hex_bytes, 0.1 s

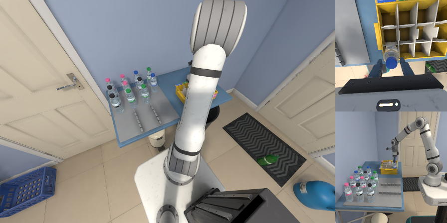R 176 523 588, 0 100 2, 89 -1 45, 50. Base. Camera 692, 0 80 60, 100 0 0

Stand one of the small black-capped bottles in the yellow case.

80580176A8008008008A8800800800
